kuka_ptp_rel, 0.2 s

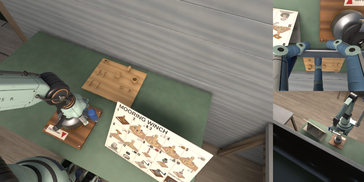R joints 15 -6 138 3 35 -77, 303 -79 226, 12 -3 -99, 50 87 4, 36, tips 0 -29 145, 26 13 147, -18 9 145. Torso joints 302. Base. Camera 146 -375 867, 48 18 -86, 40 -92 4

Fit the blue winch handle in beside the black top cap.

PTP_REL {A1 0.03, A2 -0.03, A3 0.14, A4 0.02, A5 -0.10, A6 -0.04}
GRIP(21.7)
